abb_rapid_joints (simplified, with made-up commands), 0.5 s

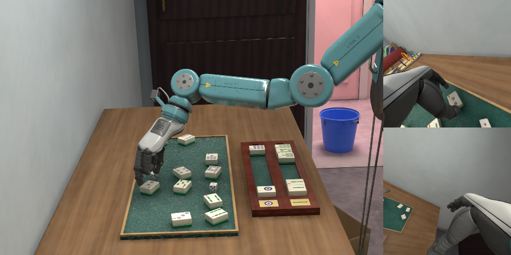R joints 124 -2 -59 66 68 -114 61, 469 24 1391, 0 0 -100, 100 0 0, 96, tips 15 -12 123, 21 106 124, 4 106 125. L joints 43 19 -7 57 -15 -76 84, 598 466 855, 21 -3 -98, -14 -99 0, 33, tips 15 -14 124, 15 -79 125, 6 -43 74. Torso joints 358. Base. Camera 33 1584 1424, 35 -87 -35, -93 -36 -5
T_ROB_R: MoveAbsJ [123.7,-2.2,-59.3,65.9,68.1,-114.0,61.1], v10, fine, tool0;
T_ROB_R: g_MoveTo 96.0;
T_ROB_R: Set_thumb [15.0,-12.0,123.1];
T_ROB_R: Set_index [21.2,105.6,124.3];
T_ROB_R: Set_middle [4.0,106.3,125.3];
T_ROB_L: MoveAbsJ [43.0,19.3,-7.0,56.6,-14.9,-75.9,84.0], v10, fine, tool0;
T_ROB_L: g_MoveTo 32.6;
T_ROB_L: Set_thumb [15.0,-13.7,124.4];
T_ROB_L: Set_index [15.1,-79.3,125.3];
T_ROB_L: Set_middle [6.1,-43.4,74.0];
Set_torso [357.8];
Set_base [0.0,0.0,0.0];

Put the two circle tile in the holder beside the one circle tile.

T_ROB_L: MoveAbsJ [43.5,18.3,-7.4,50.9,-16.2,-71.4,86.6], v50, fine, tool0;
T_ROB_L: g_MoveTo 21.2;
T_ROB_L: Set_thumb [15.0,-21.1,124.4];
T_ROB_L: Set_index [15.2,-69.9,125.4];
T_ROB_L: Set_middle [6.1,-43.2,73.4];
